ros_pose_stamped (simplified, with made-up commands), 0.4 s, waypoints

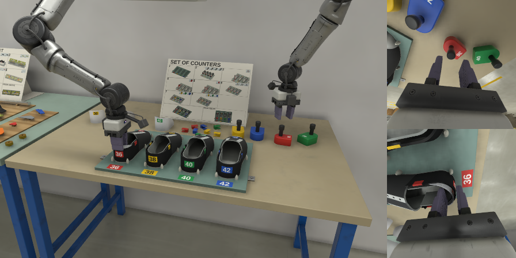R 296 -66 78, -1 1 -100, 100 4 -1, 22. L -45 479 121, 0 0 -100, -42 91 0, 38. Base. Camera 1135 397 538, -89 -22 -39, -24 97 2
right_pose: {position: {x: 0.2961, y: -0.0657, z: 0.0784}, orientation: {x: -0.694, y: -0.720, z: 0.000, w: 0.004}}
right_gripper: {position: 0.0223}
left_pose: {position: {x: -0.0451, y: 0.4792, z: 0.1212}, orientation: {x: 0.216, y: -0.976, z: 0.002, w: 0.002}}
left_gripper: {position: 0.0379}
base: {forward: 0.0000, left: 0.0000, turn_left: 0.000}

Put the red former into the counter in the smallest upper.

right_pose: {position: {x: 0.2854, y: -0.0620, z: 0.1052}, orientation: {x: -0.695, y: -0.719, z: 0.001, w: 0.005}}
right_gripper: {position: 0.0303}
left_pose: {position: {x: -0.0451, y: 0.4784, z: 0.0901}, orientation: {x: 0.217, y: -0.976, z: 0.000, w: -0.001}}
